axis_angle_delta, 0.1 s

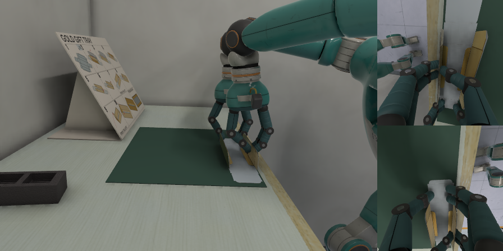R 535 -110 18, 1 5 -100, -98 20 0, 22, tips 0 -20 145, 12 19 147, -12 19 146. L 532 17 28, -14 3 -99, 97 -20 -15, 0, tips 0 6 143, 12 -7 145, -12 -7 145. Base. Camera 801 589 234, -21 -94 -25, -98 21 3

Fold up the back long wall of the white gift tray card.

right position: -0.2 -0.1 -0.8; rotation: 0.54 0.84 0.08 0.1; gripper: 2.9; thumb: 0.0 0.2 0.0; index: 0.0 1.0 0.3; middle: 0.0 -0.2 0.0
left position: 0.1 0.0 -0.1; rotation: 0.22 -0.83 0.50 0.1; thumb: 0.0 -1.3 -0.6; index: 0.0 1.1 -0.4; middle: 0.0 1.2 -0.5
base: 0.0 0.0 0.0
